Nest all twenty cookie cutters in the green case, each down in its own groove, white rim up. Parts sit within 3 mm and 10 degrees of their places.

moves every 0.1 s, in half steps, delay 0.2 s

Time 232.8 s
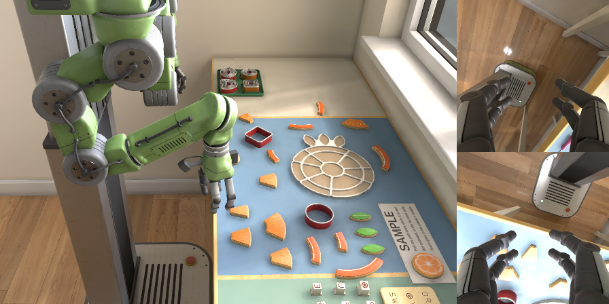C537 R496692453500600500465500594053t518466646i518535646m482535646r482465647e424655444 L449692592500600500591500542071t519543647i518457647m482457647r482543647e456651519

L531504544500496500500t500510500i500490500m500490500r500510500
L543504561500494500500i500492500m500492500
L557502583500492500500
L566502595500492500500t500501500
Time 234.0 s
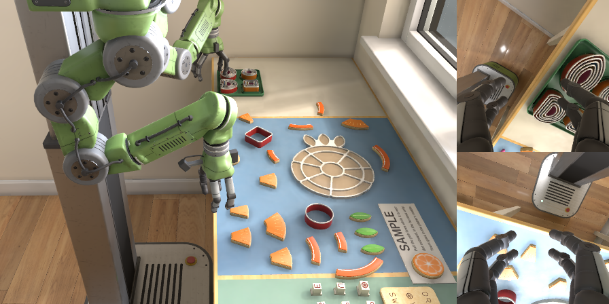C537 R496692453500600500465500594053t518466646i518535646m482535646r482465647e424655444 L494695632499600498584502554090t519553647i518447647m482447647r482553647e464652567

L620498431502492498500
L610498412500492498500
L601500400500494498500
L593500392500494498500
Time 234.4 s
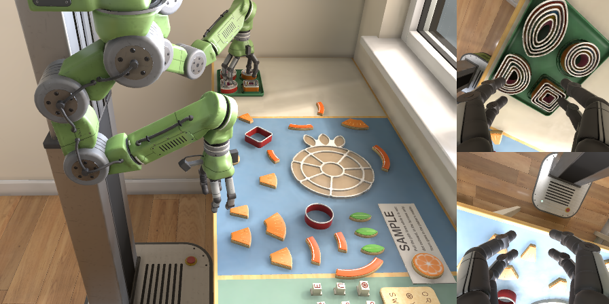C537 R496692453500600500465500594053t518466646i518535646m482535646r482465647e424655444 L521695622499600500581501558090t519553647i518447647m482447647r482553647e473654566

L582498385500492498500
L573500377498492498500
L564500373498494498500
L555500369498494498500
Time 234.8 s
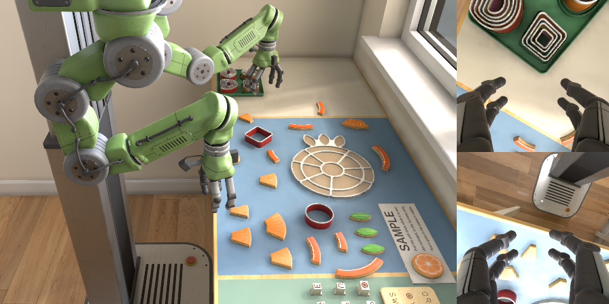C537 R496692453500600500465500594053t518466646i518535646m482535646r482465647e424655444 L540694599499600501578500562090t519553647i518447647m482447647r482553647e478656560

L545498367498492498500
L531498364498492500500
L511500361498494500500
L488500366498494500500
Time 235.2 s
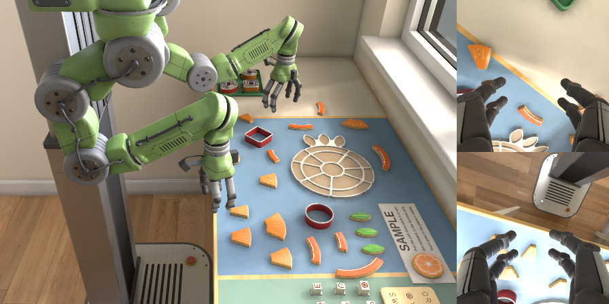C537 R496692453500600500465500594053t518466646i518535646m482535646r482465647e424655444 L551694572500600501575500566090t519553647i518447647m482447647r482553647e481657553

L447500389498492500500
L416500421498492500500
L404504453498492500500
L411510476498494500500
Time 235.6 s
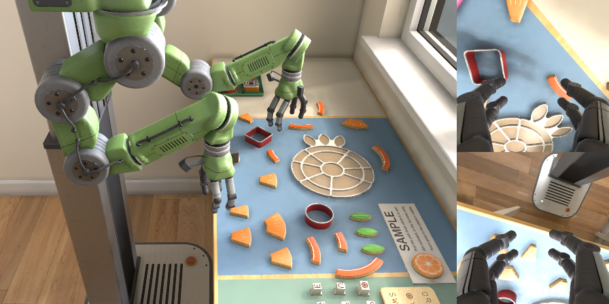C537 R497692453500600500465500594053t518466646i518535646m482535646r482465647e424655444 L546694547500600501571499570090t519553647i518447647m482447647r482553647e472660546

L433516489498496502500
L456518494498496502500
L476514499
L488510499
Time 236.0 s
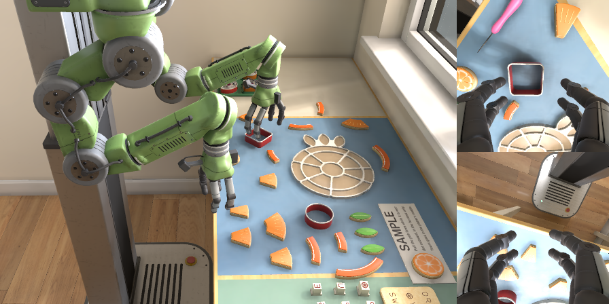C537 R496692453500600500465500594053t518466646i518535646m482535646r482465647e424655444 L530696541501600500568499573090t519553647i518447647m482447647r482553647e458663546

hold
hold
hold
L498516502502500502500t500493500i500505500m500505500r500494500
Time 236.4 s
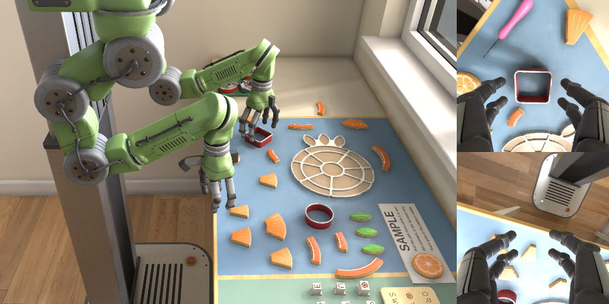C537 R496692453500600500465500594053t518466646i518535646m482535646r482465647e424655444 L528698541500600500568500574090t519553647i518447647m482447647r482553647e457664546

L496532501t500488500i500511500m500511500r500489500e494512501
L498528502t500488500i500512500m500511500r500488500e492508500
L498512500i500505500m500505500r500495500e494502501
L498504500i500504500m500504500r500496500e496500499
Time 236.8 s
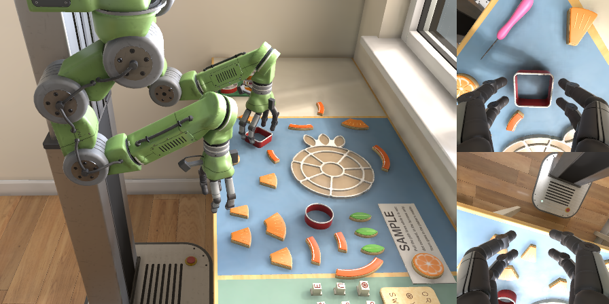C537 R496692453500600500465500594053t518466646i518535646m482535646r482465647e424655444 L528702541499600500568500574074t519544647i518454647m482454647r482546647e456665546

Lt500504500i500506500m500507500r500493500
Lt500494499i500519498m500519498r500481498
Lt500488498i500525495m500525495r500475495
Lr500475495
